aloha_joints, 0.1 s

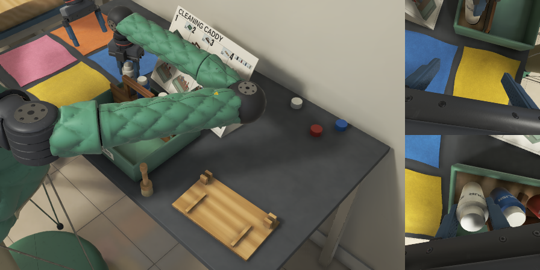R joints 85 48 -82 131 90 -96 73, 567 -134 943, 0 0 -100, 17 -99 0, 47. L joints 83 44 -72 126 102 -82 -21, 584 38 1025, -9 -39 -92, -98 22 0, 110. Torso joints 583. Base. Camera -372 -985 1929, 59 35 -72, 51 -86 0
[1.456, 0.766, -1.248, 2.191, 1.786, -1.429, -0.366, 1.00, 1.491, 0.840, -1.428, 2.287, 1.578, -1.671, 1.272, 0.43, 0.583, 0.000, 0.000, 0.000]

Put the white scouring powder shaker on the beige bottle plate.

[1.456, 0.766, -1.248, 2.191, 1.786, -1.429, -0.366, 1.00, 1.485, 0.841, -1.431, 2.289, 1.570, -1.667, 1.272, 0.34, 0.583, 0.000, 0.000, 0.000]
